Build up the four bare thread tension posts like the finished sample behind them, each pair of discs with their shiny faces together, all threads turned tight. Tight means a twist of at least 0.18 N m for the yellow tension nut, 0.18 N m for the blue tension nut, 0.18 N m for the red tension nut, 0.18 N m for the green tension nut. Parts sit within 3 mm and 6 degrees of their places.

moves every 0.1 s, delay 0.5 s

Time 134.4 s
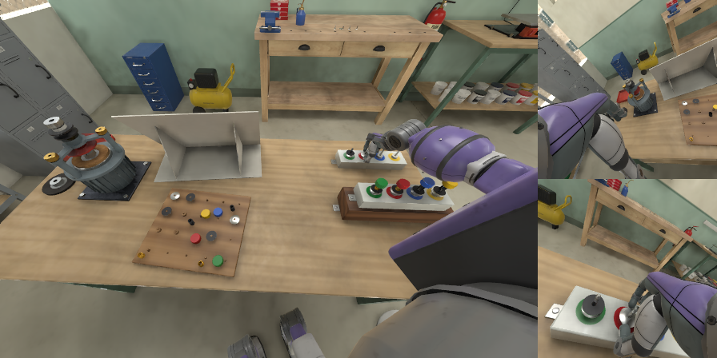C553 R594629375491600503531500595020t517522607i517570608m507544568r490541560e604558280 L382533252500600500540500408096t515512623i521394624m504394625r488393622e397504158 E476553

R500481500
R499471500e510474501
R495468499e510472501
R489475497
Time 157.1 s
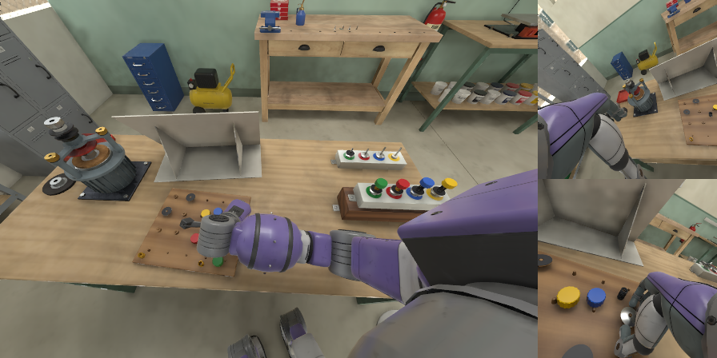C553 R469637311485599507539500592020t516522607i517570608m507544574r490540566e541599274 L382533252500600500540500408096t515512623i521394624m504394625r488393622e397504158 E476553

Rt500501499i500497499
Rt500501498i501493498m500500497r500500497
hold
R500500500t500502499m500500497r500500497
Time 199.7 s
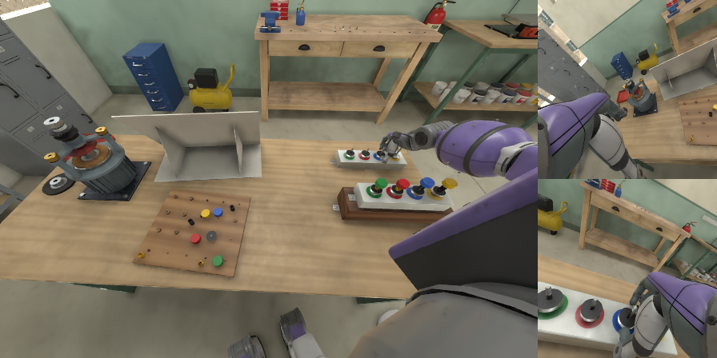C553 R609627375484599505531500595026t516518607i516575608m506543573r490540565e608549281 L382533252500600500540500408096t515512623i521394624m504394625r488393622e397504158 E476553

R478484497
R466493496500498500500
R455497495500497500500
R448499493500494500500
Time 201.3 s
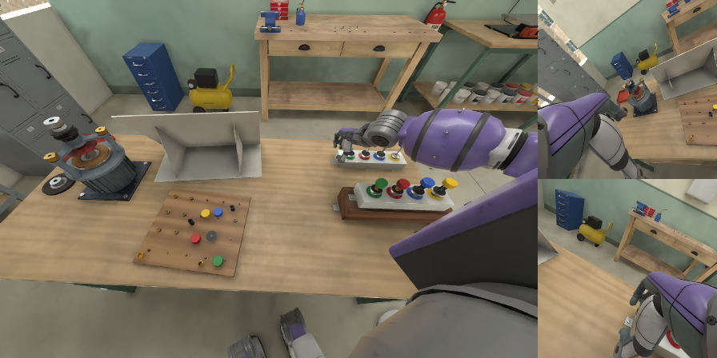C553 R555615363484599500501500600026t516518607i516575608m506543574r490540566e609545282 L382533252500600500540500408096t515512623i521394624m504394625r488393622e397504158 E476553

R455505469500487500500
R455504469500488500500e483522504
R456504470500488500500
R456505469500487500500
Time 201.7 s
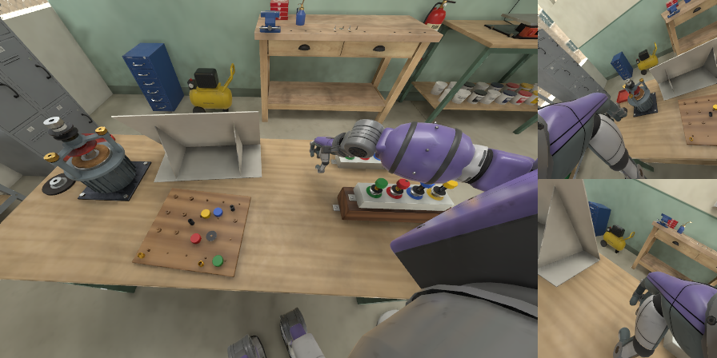C553 R534616352484599497483500598026t516518607i516575608m506543574r490540566e605554283 L382533252500600500540500408096t515512623i521394624m504394625r488393622e397504158 E476553

R456505469500487500500
R456504469500488501500
R456505469499488501500
R456505469499487500500
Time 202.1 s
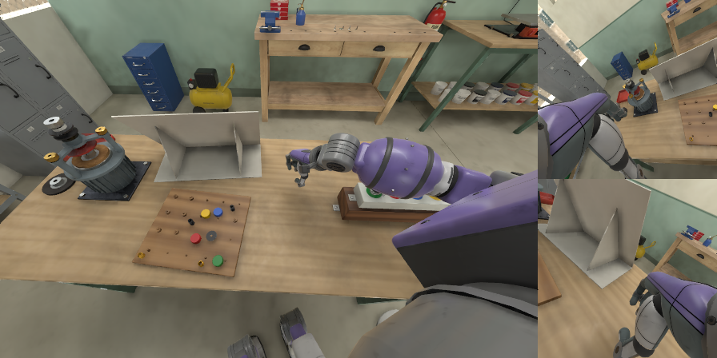C553 R515618340485599494464500593026t516518607i516575608m506543574r490540566e598565284 L382533252500600500540500408096t515512623i521394624m504394625r488393622e397504158 E476553

R456505469500487500500
R455504469500489500500e465518504
R456504470500491500500
R457505470500493500500
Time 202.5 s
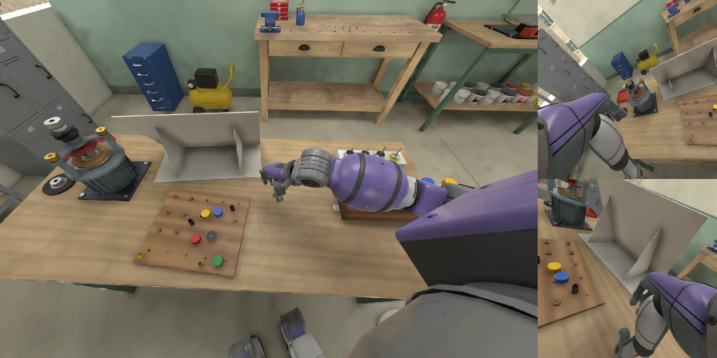C553 R495620326486599492447500585026t516518607i516575608m506543574r490540566e587576286 L382533252500600500540500408096t515512623i521394624m504394625r488393622e397504158 E476553

R457506469500495500500
R461509472500497500500
R466513476
R479514485
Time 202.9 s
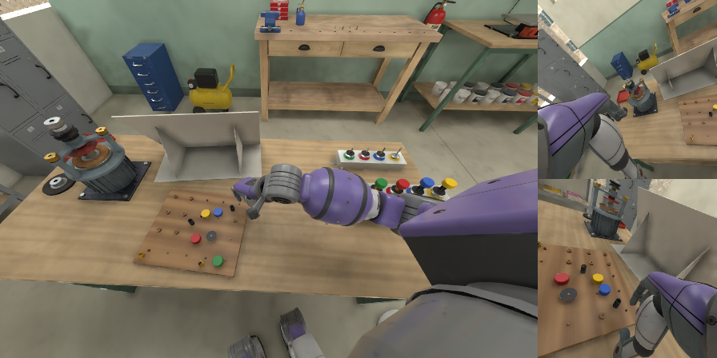C553 R476622313488599489433500574026t516518607i516575608m506543574r490540566e572585287 L382533252500600500540500408096t515512623i521394624m504394625r488393622e397504158 E476553

R491512493500500501500
R497508498
hold
R500500500
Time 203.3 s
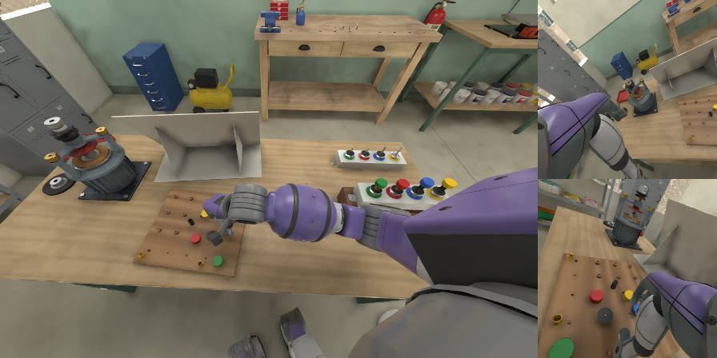C553 R458625301489599488427500568026t516518607i516575608m506543574r490540566e555592285 L382533252500600500540500408096t515512623i521394624m504394625r488393622e397504158 E476553

hold
R501501500
R501503500
R502506500
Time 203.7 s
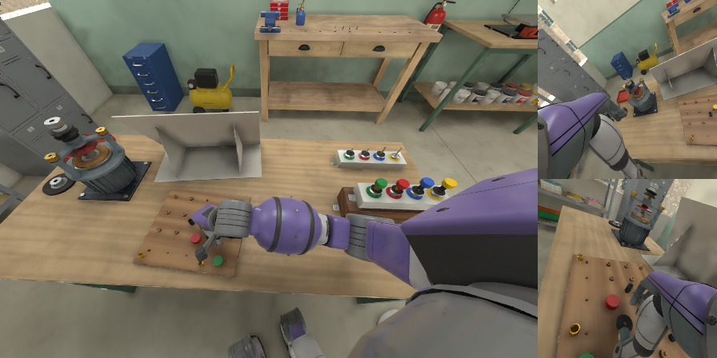C553 R452630296489599488427500568026t516518607i516575608m506543574r490540566e550595282 L382533252500600500540500408096t515512623i521394624m504394625r488393622e397504158 E476553

R502510500
R502513500e503500500
R501512500
R500508501
R500504500
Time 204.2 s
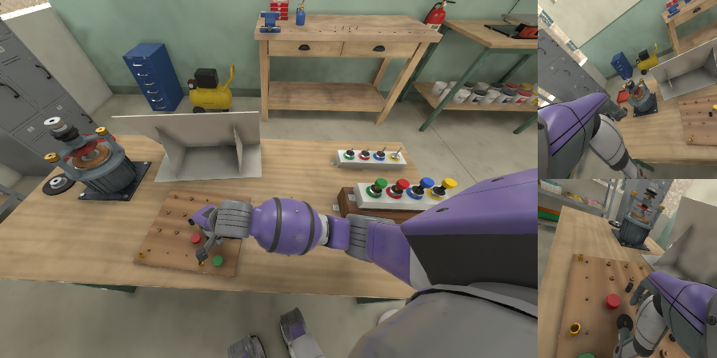C553 R452630296489599488427500568026t516518607i516575608m506543574r490540566e550595282 L382533252500600500540500408096t515512623i521394624m504394625r488393622e397504158 E476553

R500502500
hold
hold
Rt500503500i500497500
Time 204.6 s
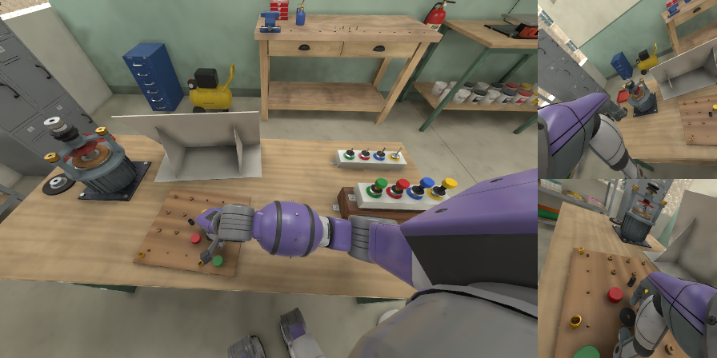C553 R453635296489599488427500568026t516518607i516575608m506543574r490540566e552595281 L382533252500600500540500408096t515512623i521394624m504394625r488393622e397504158 E476553

Rt500505500i500495500
Ri501495500
Ri501495500
Ri501495500
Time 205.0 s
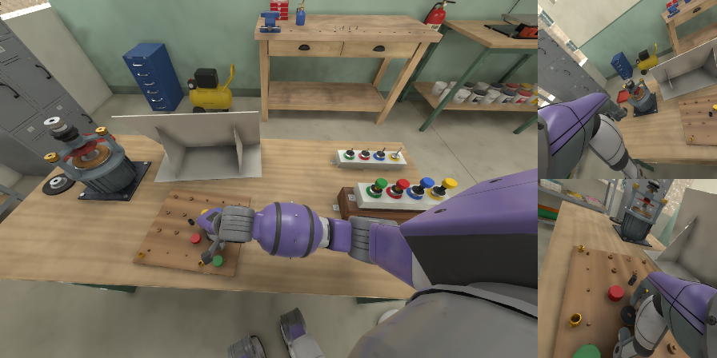C553 R453636296489599488427500568026t516518607i516575608m506543574r490540566e552595281 L382533252500600500540500408096t515512623i521394624m504394625r488393622e397504158 E476553

Rt501501500i500499500
Rt501503500
Rt501504500
Rt501504500
Rt500502500
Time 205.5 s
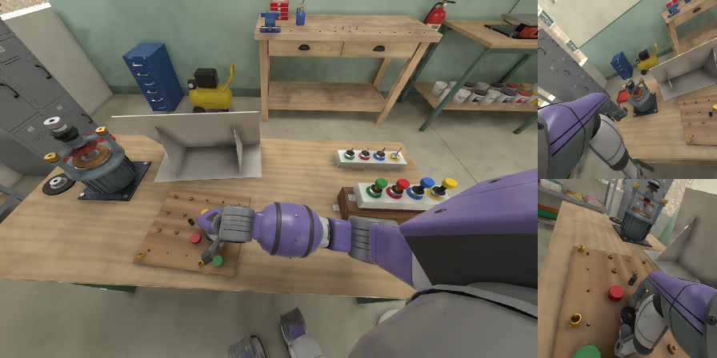C553 R453636296489599488427500568019t516523607i517570608m506543574r490540566e552595281 L382533252500600500540500408096t515512623i521394624m504394625r488393622e397504158 E476553

R500500500t499500499i500497499m500500499r500500499
Rm500500497r500500497
Rt500501499i501496499
R500498500m500500497r500500497
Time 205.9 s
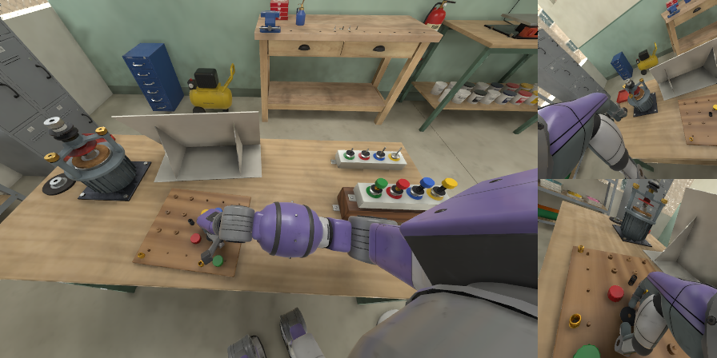C553 R453636296489599488427500568016t517526607i517569608m506543574r490540566e552595281 L382533252500600500540500408096t515512623i521394624m504394625r488393622e397504158 E476553

R500495500m500500497r500501498
R500492500t500502500i500497499r500501498
R500490500
R500490500
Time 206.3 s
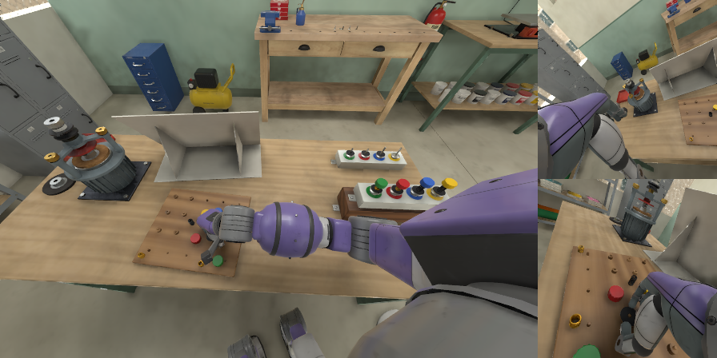C553 R453636296489599488427500568015t517526606i517568608m506544572r490541564e552595281 L382533252500600500540500408096t515512623i521394624m504394625r488393622e397504158 E476553

R500491500
R500493500
R500495500
R500497500
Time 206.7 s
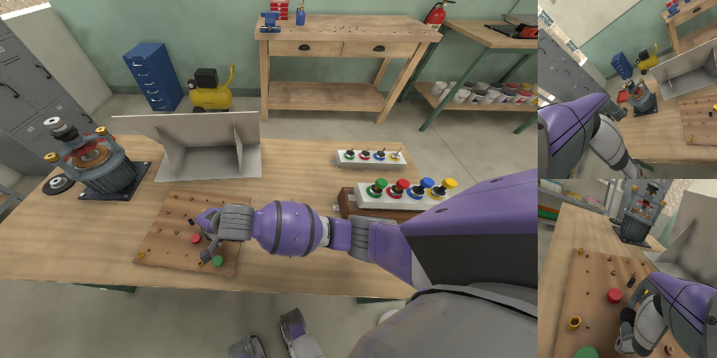C553 R453634296489599488427500568015t517526607i517567608m506544569r490541561e552595281 L382533252500600500540500408096t515512623i521394624m504394625r488393622e397504158 E476553

hold
hold
hold
R502495502
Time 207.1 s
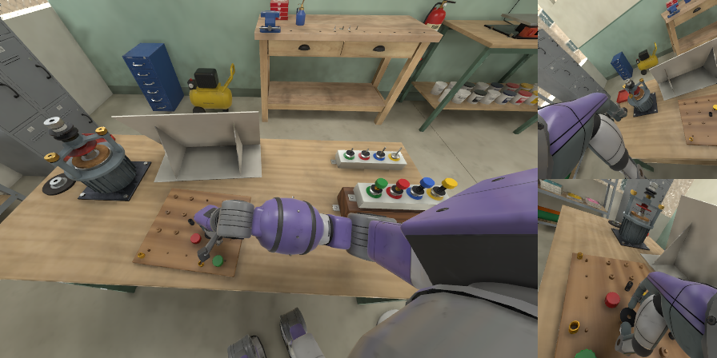C553 R453630296489599488427500568015t517526607i517567608m506543569r490541561e551595282 L382533252500600500540500408096t515512623i521394624m504394625r488393622e397504158 E476553

R506491504
R517489512
R528490520500501500500
R536492526500502500500
R541494529500504500500e539482509
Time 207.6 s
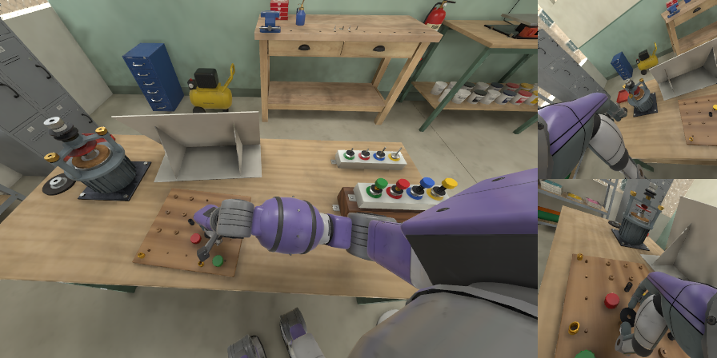C553 R453630296489599488427500568015t517526607i517567608m506543569r490541561e551595282 L382533252500600500540500408096t515512623i521394624m504394625r488393622e397504158 E476553

R544494531500507500500e540480506
R543494530500509500500e537481502
R543495530500511500500e536480500
R544496530500511500500
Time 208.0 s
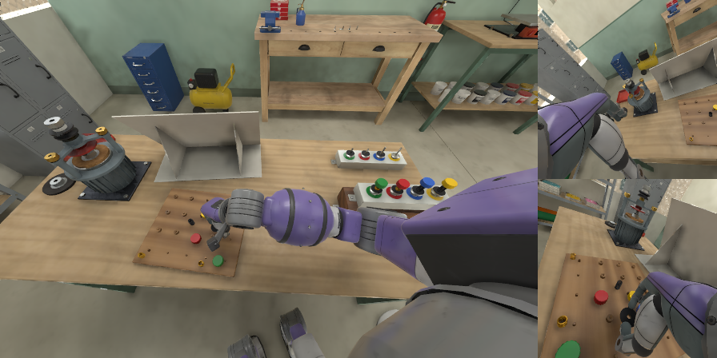C553 R460626301488599488427500569015t517526607i517567608m506543569r490541561e558592285 L382533252500600500540500408096t515512623i521394624m504394625r488393622e397504158 E476553

R544495531500511500500t501503499
R543495531499512499500
R543495531500512499500
R544495531500511500500
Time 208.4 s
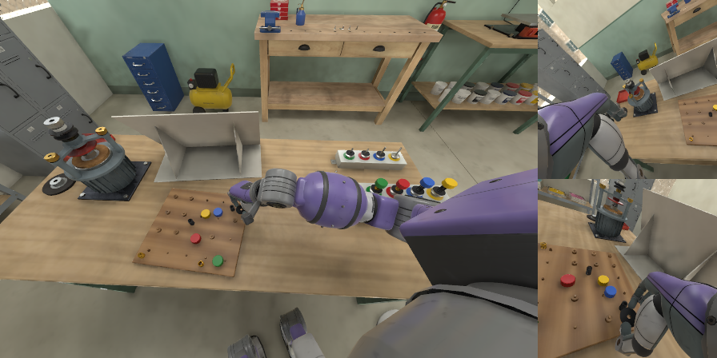C553 R478623314487599489434499575015t517526607i517567608m506543569r490541561e574584287 L382533252500600500540500408096t515512623i521394624m504394625r488393622e397504158 E476553

R544495530500511500500
R543495530500512500500
R543495531500512499500
R543495531500511499500
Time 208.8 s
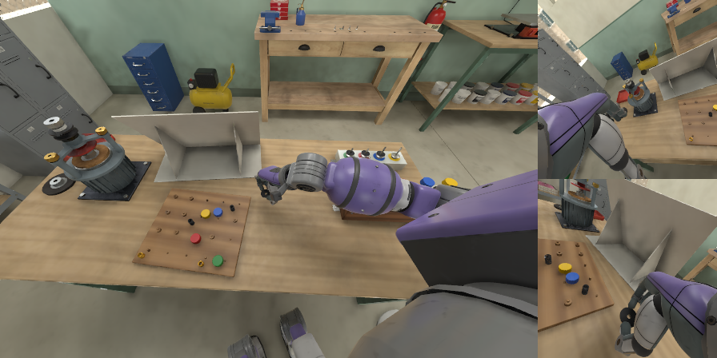C553 R496621327486599491448500585014t517526607i517567608m506543569r490541561e588575286 L382533252500600500540500408096t515512623i521394624m504394625r488393622e397504158 E476553

R544495530501511500500
R545495528501512500500e514472499
R545495526500512500500e512474499
R546496525500511500500e510477498
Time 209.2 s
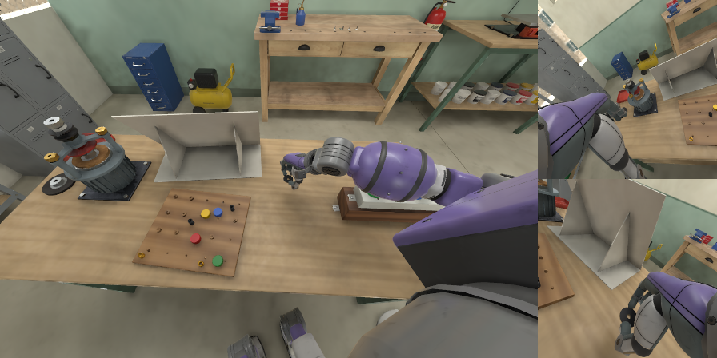C553 R515619340484599494463500593014t518526607i517567608m506543569r490541561e598564284 L382533252500600500540500408096t515512623i521394624m504394625r488393622e397504158 E476553

R547497523500511500500e508478498
R548496522500512499500
R549497520500512499500
R550498518500511500500
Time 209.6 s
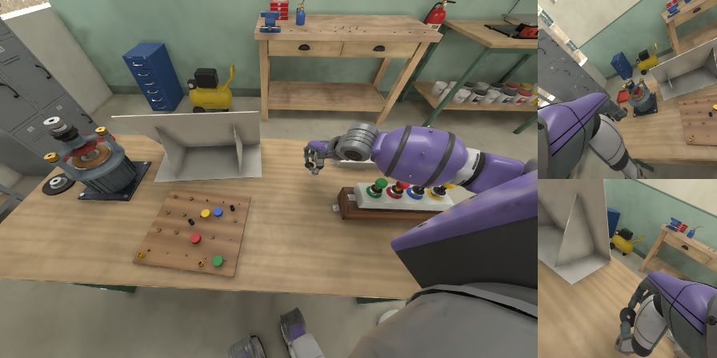C553 R534616352484599497479500598014t518526607i517567608m506543569r490541561e605553283 L382533252500600500540500408096t515512623i521394624m504394625r488393622e397504158 E476553

R551497516501511500500
R552498513501512500500
R551499511500512499500
R552500510500511499500
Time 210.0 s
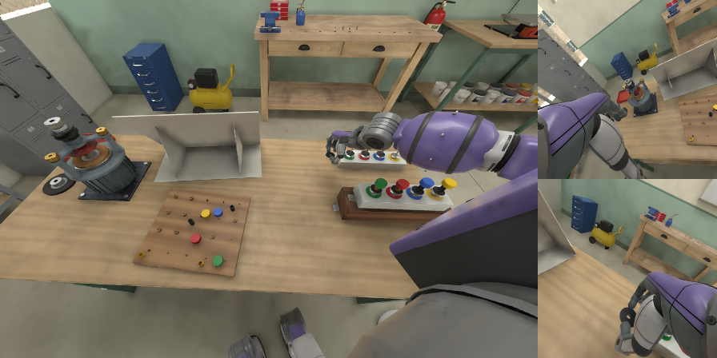C553 R554615362483599499496500600014t518526607i517567608m506543569r490541561e608544282 L382533252500600500540500408096t515512623i521394624m504394625r488393622e397504158 E476553

R552500507500509500500
R553500506500508500500
R552500505500506500500
R552501504500504499500t499504498m500500499r500500499
